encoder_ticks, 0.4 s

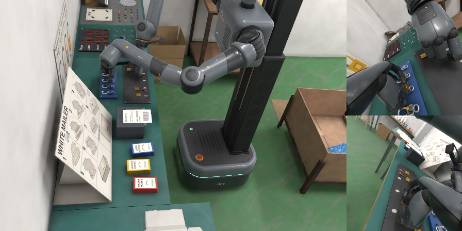R joints 111 48 -135 112 27 2 73, 514 -2 17, 3 -1 -100, 34 94 0, 8, tips 18 29 107, 25 63 109, 6 44 74, -13 40 66. L joints 62 34 -49 71 91 -68 -44, 659 40 33, 1 -2 -100, -14 99 -2, 0, tips 17 -36 107, 25 -58 109, 6 -45 64, -14 -43 56. Torso joints 547. Camera 687 1324 1040, -20 -69 -69, -98 17 11
3308,2600,512,3318,2360,2068,2873,8,18,29,107,25,63,109,6,44,74,-13,40,66,2749,2433,1489,2859,3084,1277,1544,0,17,-36,107,25,-58,109,6,-45,64,-14,-43,56,547

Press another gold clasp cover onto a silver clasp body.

3323,2583,492,3305,2377,2102,2884,8,18,30,107,26,63,109,6,44,75,-13,40,66,2762,2407,1490,2807,3094,1265,1497,0,18,-42,104,25,-52,106,6,-45,64,-13,-42,56,547
